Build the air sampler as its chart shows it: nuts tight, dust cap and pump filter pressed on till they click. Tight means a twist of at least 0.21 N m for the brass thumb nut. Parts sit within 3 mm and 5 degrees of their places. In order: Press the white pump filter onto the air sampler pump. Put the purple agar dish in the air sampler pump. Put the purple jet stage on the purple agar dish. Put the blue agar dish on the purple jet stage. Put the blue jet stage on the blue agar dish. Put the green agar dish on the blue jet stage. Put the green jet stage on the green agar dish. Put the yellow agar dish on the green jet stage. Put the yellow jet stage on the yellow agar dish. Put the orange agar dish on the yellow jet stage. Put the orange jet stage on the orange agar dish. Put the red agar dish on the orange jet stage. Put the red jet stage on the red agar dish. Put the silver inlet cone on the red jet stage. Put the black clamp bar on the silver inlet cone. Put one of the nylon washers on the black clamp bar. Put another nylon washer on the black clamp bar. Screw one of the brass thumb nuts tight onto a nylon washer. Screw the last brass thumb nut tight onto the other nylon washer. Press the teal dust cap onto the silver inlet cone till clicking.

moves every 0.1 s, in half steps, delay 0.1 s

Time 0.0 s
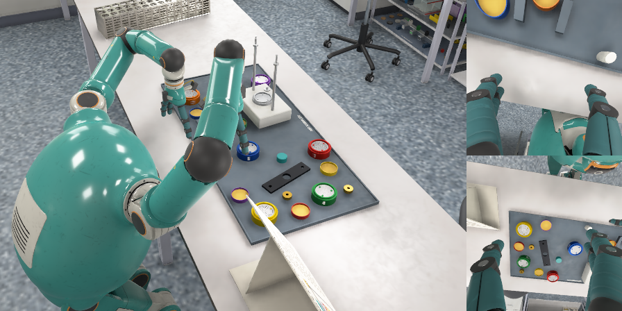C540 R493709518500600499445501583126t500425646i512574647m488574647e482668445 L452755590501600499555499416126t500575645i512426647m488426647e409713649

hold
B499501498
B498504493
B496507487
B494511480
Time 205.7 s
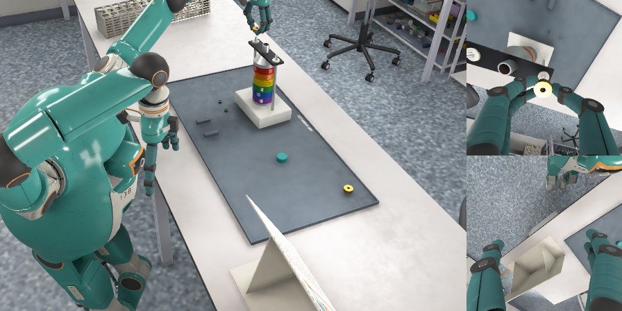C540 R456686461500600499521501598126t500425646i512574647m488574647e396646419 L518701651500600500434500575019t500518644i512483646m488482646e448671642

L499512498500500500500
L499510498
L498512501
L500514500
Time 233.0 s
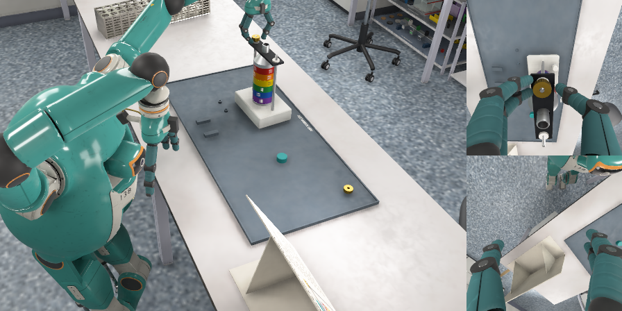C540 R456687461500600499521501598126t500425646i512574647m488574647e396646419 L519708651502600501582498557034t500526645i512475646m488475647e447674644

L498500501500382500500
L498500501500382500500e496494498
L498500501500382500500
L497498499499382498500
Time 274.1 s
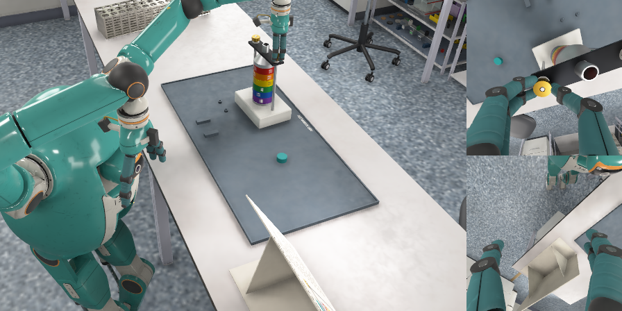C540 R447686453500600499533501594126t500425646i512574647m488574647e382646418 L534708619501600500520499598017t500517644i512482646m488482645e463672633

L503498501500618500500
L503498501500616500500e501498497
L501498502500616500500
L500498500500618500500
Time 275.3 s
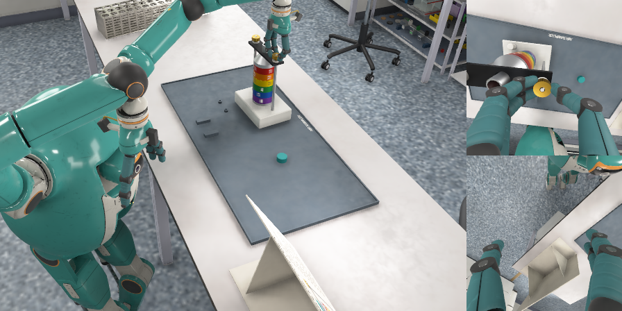C540 R447686453500600499533501594126t500425646i512574647m488574647e382646418 L534708618501600501527501404017t500517645i512482646m488482646e464673633

L502498503500616500500
L502498503500616500500
L501498502500616500500
L501498502499618498500
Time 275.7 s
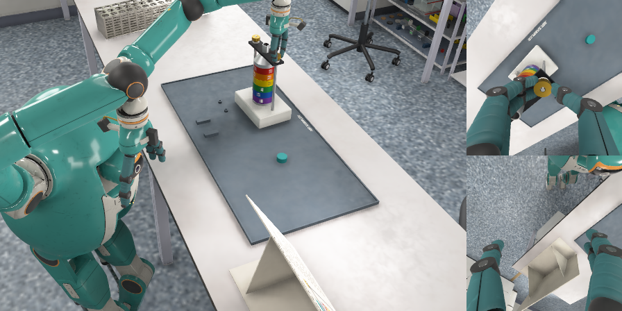C540 R447686453500600499533501594126t500425646i512574647m488574647e382646418 L533708618501600501444501417017t500517645i512483646m488483646e463674634

L502498503498618501500e497498499
L502498503500616500500
L501498502500608500500
L501498502500568500500
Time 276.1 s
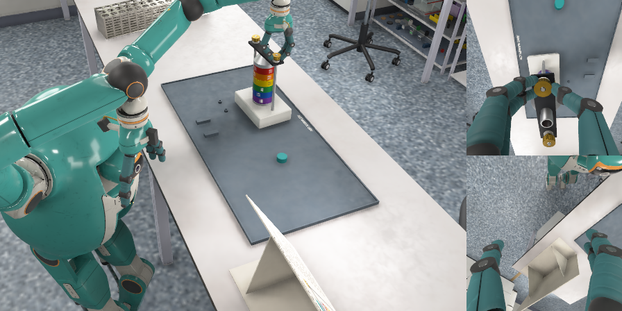C540 R447686453500600499533501594126t500425646i512574647m488574647e382645418 L533708619501600501400501490017t500517645i512483646m488483646e463674634

L503498501500524500500
L502498499500504500500
hold
Lt500482492i500514494m500513495
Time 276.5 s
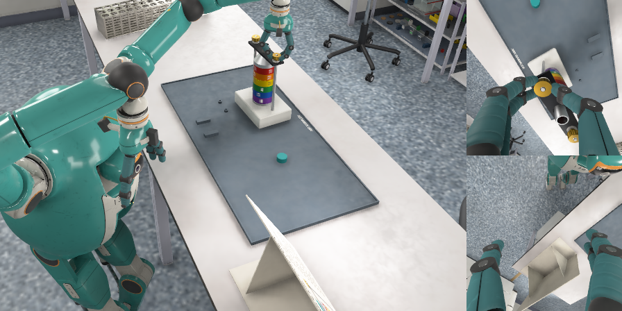C540 R447686453500600499533501594126t500425646i512574647m488574647e382646418 L533708619501600501401501511017t500517645i512483646m488483646e463674634

Lt500494498i500505499m500504499
L502498499500496500500t500501500i500499500m500499500
L500498500500488500500t500502500i500498500m500498500
L500498500500476500500t500502500i500497500m500497500
L502498499500440500500t500503500i500496500m500496500
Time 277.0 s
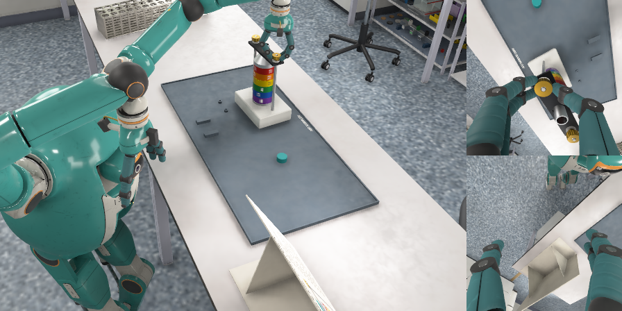C540 R447686453500600499533501594126t500425646i512574647m488574647e382645418 L533708619501600501400501505022t500520645i512481646m488481646e463674634

L502500499500402500500t500506500i500494500m500494500e501496497
L502502499500386500500t500506499
L501500497502382499500t500504500
L502500499502382499500
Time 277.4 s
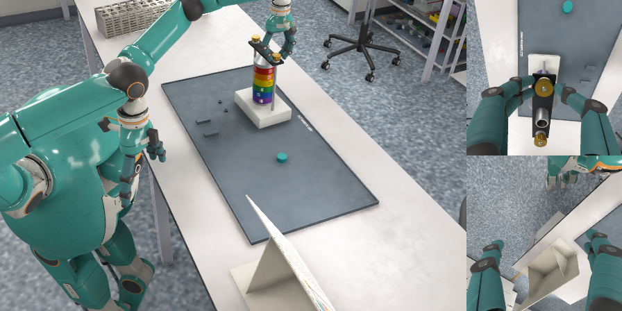C540 R447687453500600499533501594126t500425646i512574647m488574647e382646418 L534708618501600500422501437033t500526645i512476646m488476646e464674634

L502500499499382498500e499494498
L503500501499382498500
L503500501500382500500
L501500502500382500500
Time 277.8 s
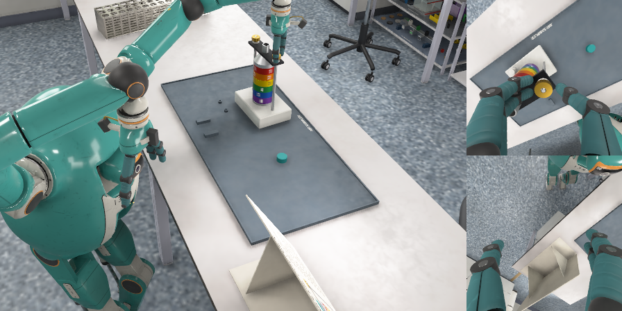C540 R447686453500600499533501594126t500425646i512574647m488574647e382646418 L534708618501600501500501400035t500527645i512475646m488475646e464673633

L501500502500382500500
L501500502500384500500e498492497
L501500502500384500500
L501498502502382499500
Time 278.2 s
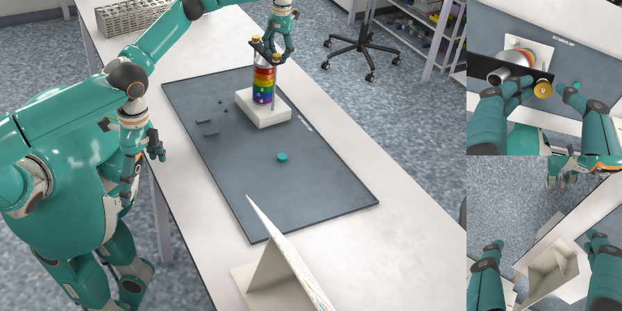C540 R447686453500600499533501594126t500425646i512574647m488574647e382646418 L534708619501600500578500437035t500527645i512475646m488475646e464672633

L499500503500382500500
L499500503500382500500
L499500503500382500500
L498500501500382500500e497494499
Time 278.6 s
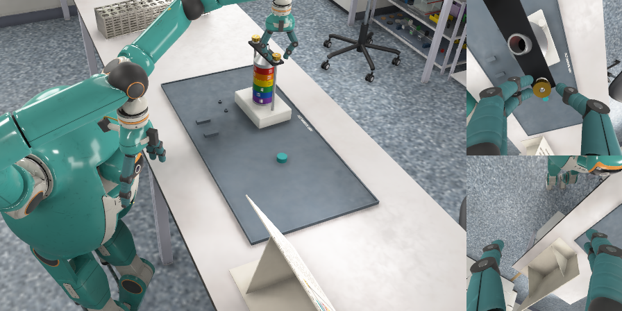C540 R447686453500600499533501594126t500425646i512574647m488574647e382646418 L534708619501600501598499521035t500527645i512475646m488475646e464672633

L498500501500382500500
L497500499500382500500
L497502499500382500500
L498500501500382500500
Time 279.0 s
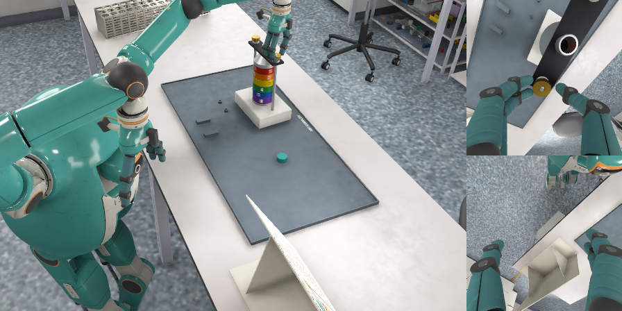C540 R447686453500600499533501594126t500425646i512574647m488574647e382646418 L534708619501600500545499589035t500527645i512475646m488475646e463672633

L498500501500382500500e496496500
L497500499500382500500
L498498497500384500500
L499500498500382500500
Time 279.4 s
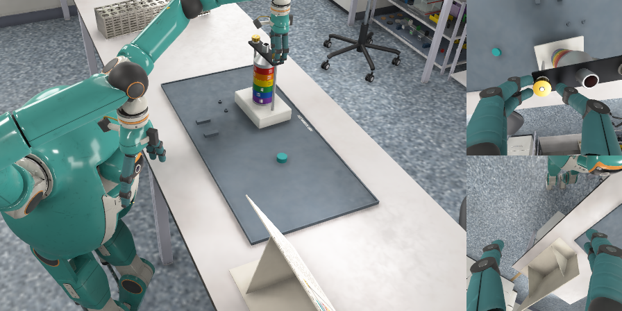C540 R447686453500600499533501594126t500425646i512574647m488574647e382646418 L533708619501600501459500591035t500527645i512475646m488475646e462671633

L499500498500390500500e499494498
L499500498500432500500
L500500500500476500500
hold
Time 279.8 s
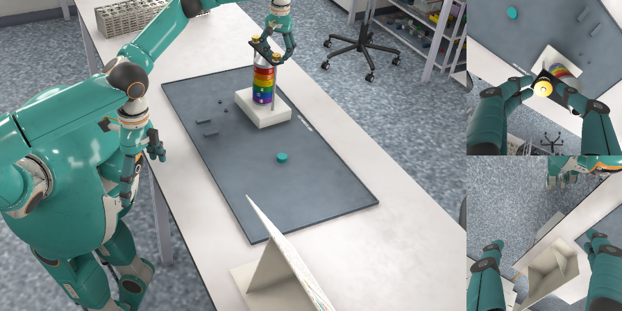C540 R447686453500600499533501594126t500425646i512574647m488574647e382646418 L533708619501600501413501549035t500527645i512475646m488475646e462671633

L500500500
Lt500496500i500504500m500503500
Lt500488500i500511500m500511500
L500500500500504500500t500488500i500511500
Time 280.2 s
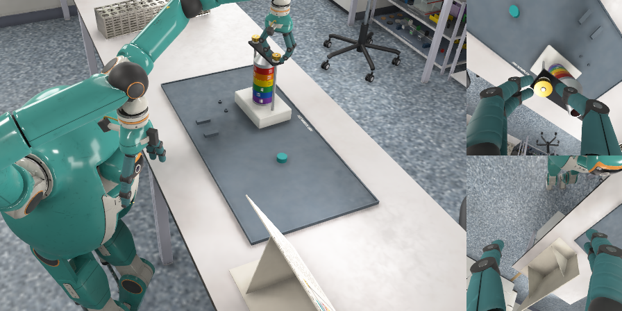C540 R447686453500600499533501594126t500425646i512574647m488574647e382646418 L533708619501600501413500549028t500523646i512478646m488478646e462671633

L500500500500516500500t500492500i500507500m500507501
L501500502500534500500t500494497i500504498m500503498
L501500502500564500500t500485492i500511495m500510495
L501502502500592500500t500476487i500518492m500517492
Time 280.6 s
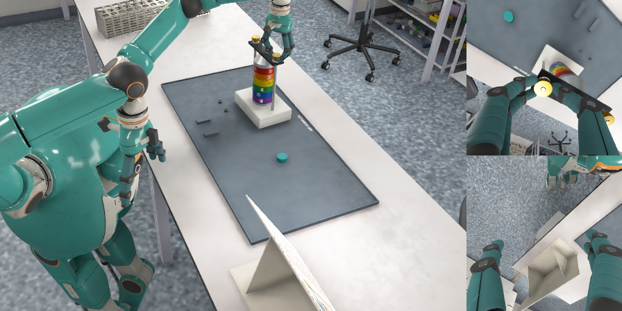C540 R447686453500600499533501594126t500425646i512574647m488574647e382646418 L533708619501600501430500571019t500518645i512482646m488482646e462671633

L501500502500606500500
L501498502500608500500t500477489i500519493m500518494
L501498502500608500500m500518493e499496498
L503498501500608500500
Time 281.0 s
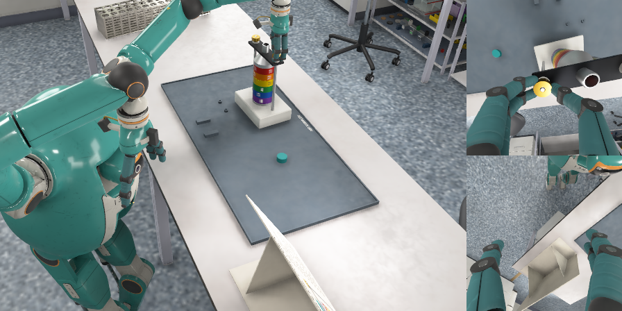C540 R447686453500600499533501594126t500425646i512574647m488574647e382646418 L534708619501600501502499600017t500517644i512482646m488482646e462672633

L503498501500608500500
L503498501500608500500
L503498501500608500500
L503498501500608500500
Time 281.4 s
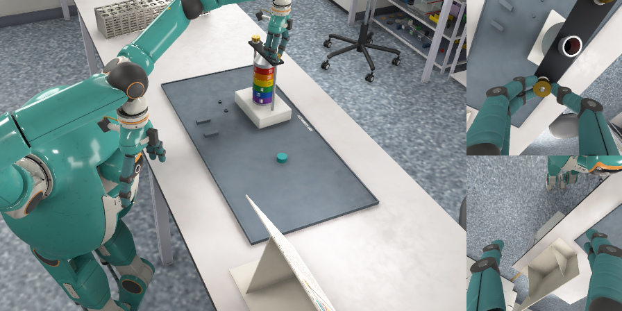C540 R447686453500600499533501594126t500425646i512574647m488574647e382646418 L534708619501600500575499567017t500517644i512482646m488482646e463672633

L501498502502608499500e499496498
L501498502502608499500
L500498500500608500500
L501498502500608500500
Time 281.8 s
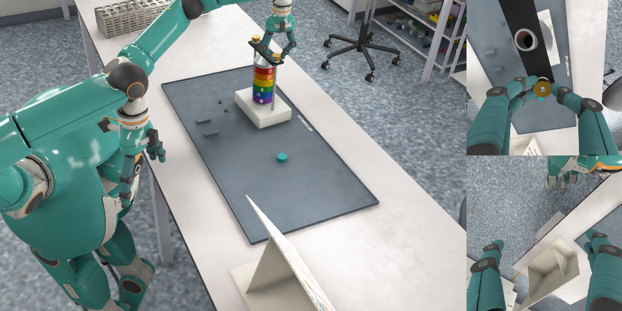C540 R447686452500600499533501594126t500425646i512574647m488574647e382646418 L534708619501600500600499491017t500517644i512482646m488482646e463672633

L501498502500608500500
L500498500500608500500
L501498502500608500500
L501498502499608498500e496496500
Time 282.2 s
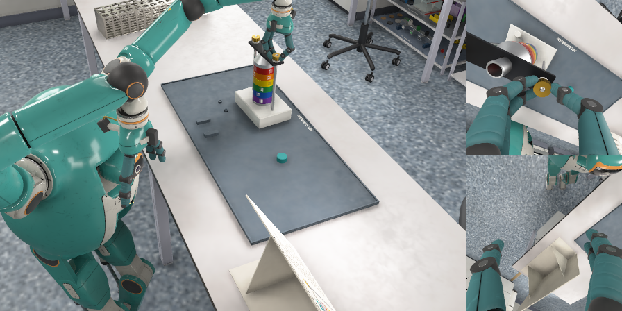C540 R447686453500600499533501594126t500425646i512574647m488574647e382646418 L534708618500600500562500421017t500517644i512483646m488482646e464673633

L501498502499608498500
L501498502500608500500
L499498503500608500500
L499498503500602500500
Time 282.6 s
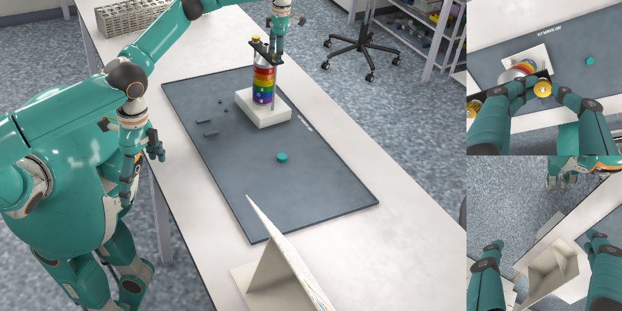C540 R447686453500600499533501594126t500425646i512574647m488574647e382646418 L533708618500600501485501401017t500517645i512483646m488483646e463673633

L501498502499564498500
hold
hold
L503498501500500500500
